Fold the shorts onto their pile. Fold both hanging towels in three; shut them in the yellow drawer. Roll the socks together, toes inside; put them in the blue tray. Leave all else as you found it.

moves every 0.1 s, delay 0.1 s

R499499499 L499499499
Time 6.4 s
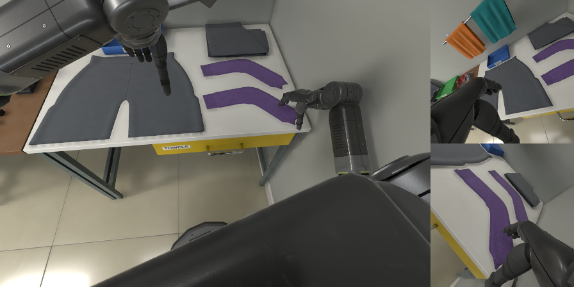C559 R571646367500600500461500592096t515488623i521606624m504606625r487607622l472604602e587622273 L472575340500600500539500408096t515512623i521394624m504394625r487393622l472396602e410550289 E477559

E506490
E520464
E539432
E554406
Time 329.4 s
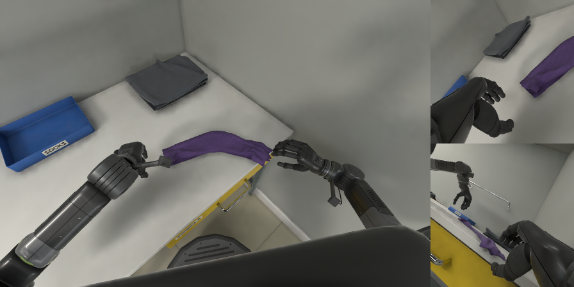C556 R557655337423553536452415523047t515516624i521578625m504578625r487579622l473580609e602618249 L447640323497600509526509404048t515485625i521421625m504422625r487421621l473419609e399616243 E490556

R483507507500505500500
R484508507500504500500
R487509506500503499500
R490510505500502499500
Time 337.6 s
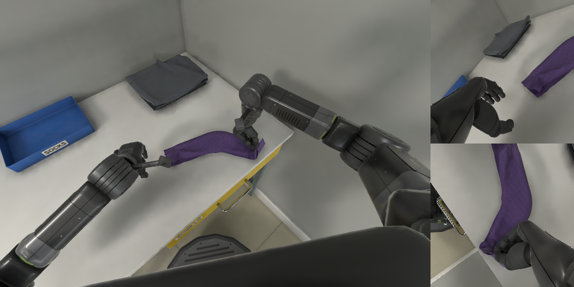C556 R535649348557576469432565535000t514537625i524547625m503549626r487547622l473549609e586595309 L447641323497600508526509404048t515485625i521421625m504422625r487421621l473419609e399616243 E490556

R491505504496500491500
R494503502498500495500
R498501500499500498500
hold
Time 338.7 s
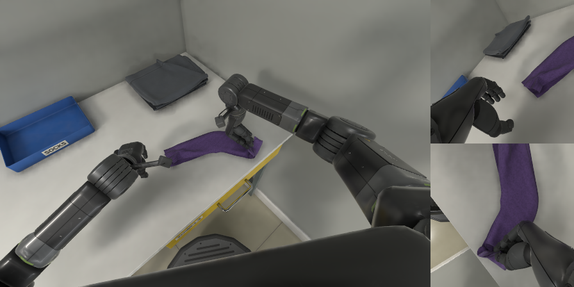C556 R532651349567564464443576530000t514537625i524547625m503549626r487547622l473549609e574595314 L447641323498600508526509404048t515485625i521421625m504422625r487421621l473419609e399616243 E490556

hold
R496499502
R491500505500501500500
R489500507500502500500
R491500507500503500500
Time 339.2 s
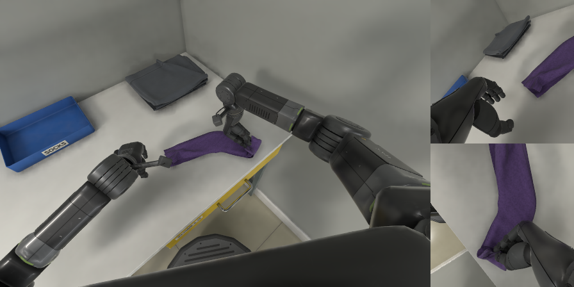C556 R529651351567564463443577531000t514537625i524547625m503549626r487547622l473549609e571594315 L447641323498600508526509404048t515485625i521421625m504422625r487421621l473419609e399616243 E490556

R494499504
hold
hold
hold
hold
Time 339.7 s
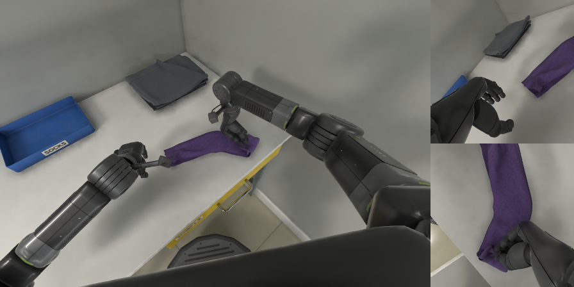C556 R527652353566564461444576532000t514537625i524547625m503549626r487547622l473549609e568594316 L447641323498600508526509404048t515485625i521421625m504422625r487421621l473419609e399616243 E490556

R499496500501500501500t503524491i495491496m501493497r500501500l500501500
R498493501502500503500t502514495i496497498m501500498r500506501l499505500
Rt501501498i498509500m500510499r500507499l499510501
Rt502494500i499509500m500513500r500511500l499516501
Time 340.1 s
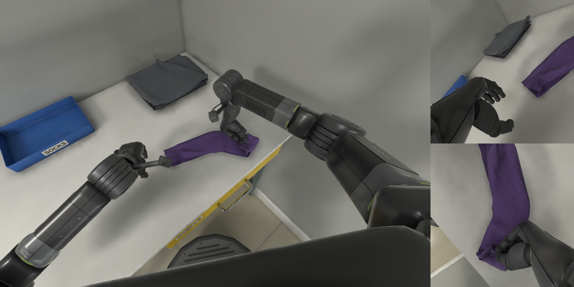C556 R527650353564567463442574533000t512537625i521549625m504551626r487550622l472552609e569594316 L447641323498600508526509404048t515485625i521421625m504422625r487421621l473419609e399616243 E490556

Rt503492500i500514499m500512499r501508499l500511500
Rm500506500r500509501
Rt500498500i500505500
hold
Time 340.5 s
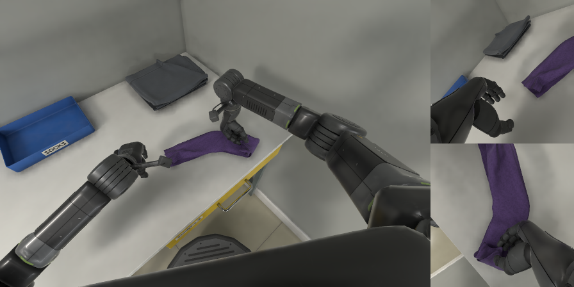C556 R527650353564567463442574533018t515530624i521563625m504563625r488561622l472565610e569594316 L447641323498600508526509404048t515485625i521421625m504422625r487421621l473419609e399616243 E490556

Rm500499500r500501500
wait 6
R500498500t500499500i500501500m500502500r500501500l500502500
R498495501501500502500t500493500i500507500m500507500r500507500l500507500
R495492502502500504500t500491500i500508500m500509500r500508500l500509500
R494488503504500507500
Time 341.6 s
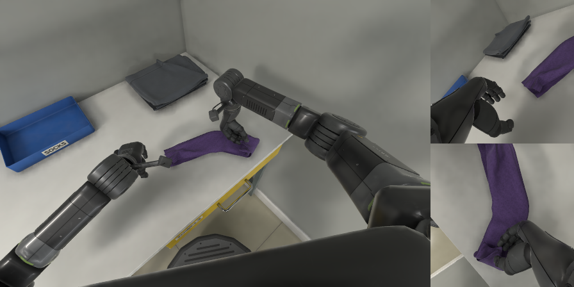C556 R526649353564568463441574533021t515529624i521565625m504565625r487565622l472567610e569593316 L447641323498600508526509404048t515485625i521421625m504422625r487421621l473419609e399616243 E490556

R495486503506500510500r500503500
R500487500508500513500
R504489497509500515500
R508491495509499516500
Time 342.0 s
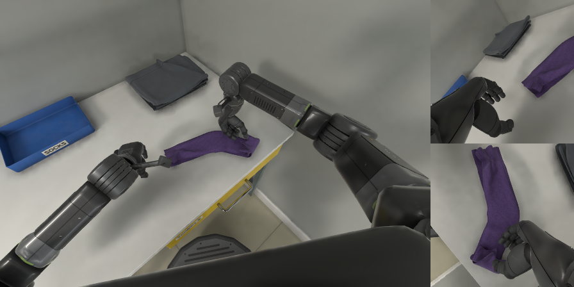C556 R524645355553579469432562539034t515522624i521571625m504572625r487572622l472574610e576594314 L447641323498600508526509404048t515485625i521421625m504422625r487421621l473419609e399616242 E490556

R509493494508499516500
R511494493508500516500
R511495493509500516500
R511496493509500516500
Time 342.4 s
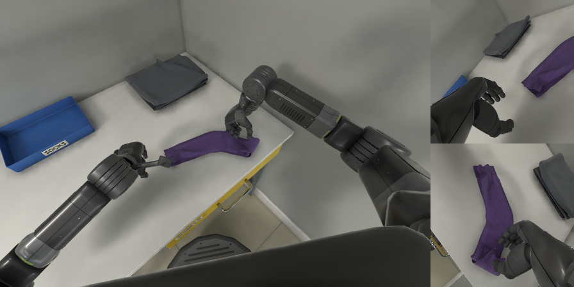C556 R526642353533592481419538545034t515522624i521571625m504572625r487572622l472574610e591596306 L447641323498600508526509404048t515485625i521421625m504422625r487421621l473419609e399616243 E490556

R511497493508499516500
R512498492508499516500
R512500492509500516500
R512501492509500516500
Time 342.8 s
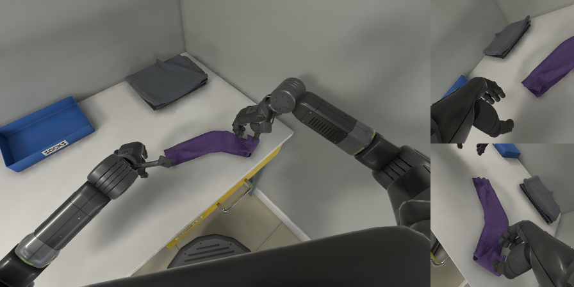C556 R530641351510599494413512547035t515522624i521571625m504572625r487572622l472574610e605597293 L447641323498600508526509404048t515485625i521421625m504422625r487421621l473419609e399616243 E490556

R513501491508499516500
R514502491508499516500
R514503491508500516500
R512503492508500516500
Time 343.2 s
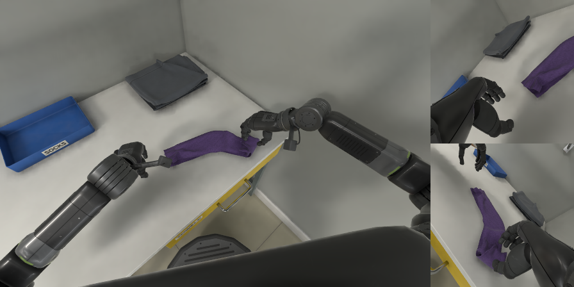C556 R535642348486599507413485546035t515522624i521571625m504572625r487572622l472574610e617595279 L447641323498600508526509404048t515485625i521421625m504422625r487421621l473419609e399616243 E490556

R510504494508499516500
R508505496509500516500
R505506498509501516500
R502509498508501515500e485531471
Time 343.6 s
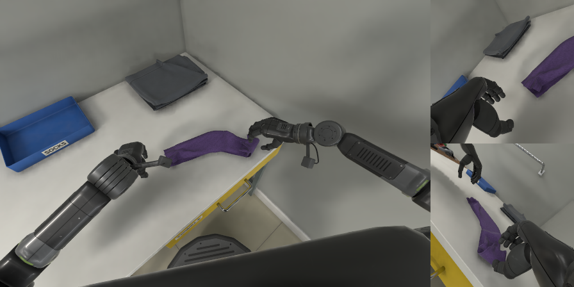C556 R539643346463591519420459543035t515522624i521571625m504572625r487572622l472574610e622594268 L447640323498600509526509404048t515485625i521421625m504422625r487421621l473419609e399616243 E490556

R501512499508502515500e476537470
R500513499508502514500e471537473
R499514500507502512500e470532480
R496512502505501508500
